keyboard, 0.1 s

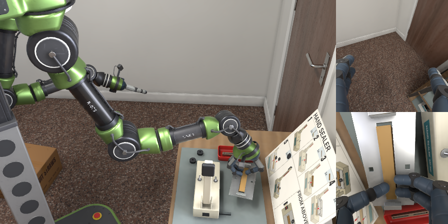R 244 928 854, 3 100 -1, -95 3 30, 7, tips 0 -12 128, 12 11 130, -12 11 130. L -197 853 1350, 52 57 63, 77 0 -63, 126, tips 0 75 145, 12 -74 147, -12 -74 147. Base. Camera 1010, -2 60 80, 100 3 0

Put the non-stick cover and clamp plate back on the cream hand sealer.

R> a9 r3 w2 q1 x7
